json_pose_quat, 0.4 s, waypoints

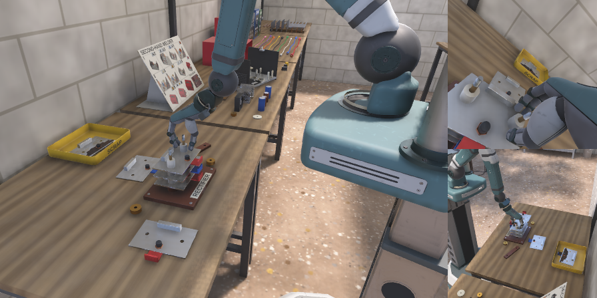R 520 85 114, 2 1 -100, 99 14 2, 31, tips 15 24 125, 24 70 125, 6 71 125. Base. Camera -23 687 552, 48 -73 -49, -83 -56 2
{"arm": {"position": [0.520, 0.085, 0.114], "rotation": [0.006, 0.654, 0.756, 0.010], "gripper": 0.031, "thumb": [0.015, 0.024, 0.125], "index": [0.024, 0.070, 0.125], "middle": [0.006, 0.071, 0.125]}, "base": [0.000, 0.000, 0.000]}

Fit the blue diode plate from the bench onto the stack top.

{"arm": {"position": [0.520, 0.085, 0.132], "gripper": 0.033, "thumb": [0.015, 0.023, 0.124], "index": [0.024, 0.071, 0.125]}}
